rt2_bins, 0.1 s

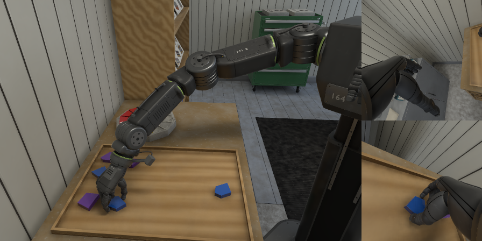R 670 -376 23, -1 0 -100, 98 19 -1, 27, tips 13 12 105, 13 67 106, 5 37 62, -8 34 55, -18 33 50. L 409 43 439, 0 0 -100, -100 0 0, 81, tips 13 10 103, 18 -89 104, 3 -90 105, -11 -90 102, -24 -88 86. Base. Camera 838 131 586, -54 -67 -51, -77 64 -1

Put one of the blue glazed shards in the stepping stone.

0 128 128 128 128 128 128 191 129 129 128 128 126 128 128 128 128 128 128 128 128 128 128 128 128 128 128 128 128 0 128 128 128 128 128 128 128 128 128 128 128 128 128 128 128 128 128 128
